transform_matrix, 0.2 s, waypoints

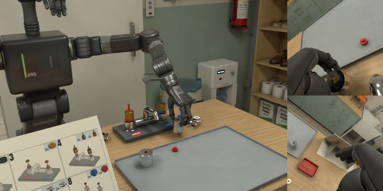R 436 39 1341, 0 0 -100, 100 0 0, 96, tips 15 -12 123, 21 106 124, 4 106 125, -13 107 122, -28 104 102. L 586 410 913, 0 0 -100, -99 -17 0, 37, tips 15 -21 124, 24 -73 125, 5 -72 125, -9 -41 57, -21 -40 52. Camera 1453 -177 1402, -84 43 -34, 46 88 -4
right matrix: -0.001 1.000 0.003 0.436 1.000 0.001 -0.004 0.039 -0.004 0.003 -1.000 1.341; gripper: 0.096; thumb: 0.015 -0.012 0.123; index: 0.021 0.106 0.124; middle: 0.004 0.106 0.125; ring: -0.013 0.107 0.122; little: -0.028 0.104 0.102
left matrix: 0.170 -0.985 -0.001 0.586 -0.985 -0.170 0.000 0.410 0.000 0.001 -1.000 0.913; gripper: 0.037; thumb: 0.015 -0.021 0.124; index: 0.024 -0.073 0.125; middle: 0.005 -0.072 0.125; ring: -0.009 -0.041 0.057; little: -0.021 -0.040 0.052

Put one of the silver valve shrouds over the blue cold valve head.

right matrix: 0.000 1.000 0.004 0.436 1.000 0.000 -0.004 0.039 -0.004 0.004 -1.000 1.341
left matrix: 0.168 -0.986 -0.006 0.569 -0.986 -0.168 0.002 0.411 -0.003 0.006 -1.000 0.962; gripper: 0.022; thumb: 0.017 -0.042 0.119; index: 0.023 -0.061 0.122; middle: 0.007 -0.062 0.122; little: -0.021 -0.041 0.052
